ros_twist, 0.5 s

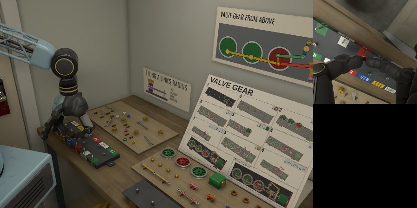R 541 67 60, 0 0 -100, 4 100 0, 5, tips 0 -16 158, 30 106 171, 0 11 160, -30 106 171. Base. Camera -212 -430 612, 87 23 -44, 26 -97 1

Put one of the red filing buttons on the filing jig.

twist: {linear: {x: 0.004, y: 0.000, z: -0.018}, angular: {x: 0.00, y: 0.00, z: 0.00}}
gripper: {position: 0.000}
thumb: {thumb_x: 0.000, thumb_y: 0.000, thumb_z: 0.000}
index: {index_x: 0.000, index_y: 0.000, index_z: 0.000}
middle: {middle_x: 0.000, middle_y: 0.000, middle_z: 0.000}
ring: {ring_x: 0.000, ring_y: 0.000, ring_z: 0.000}
cmd_vel: {linear: {x: 0.000, y: 0.000}, angular: {z: 0.000}}
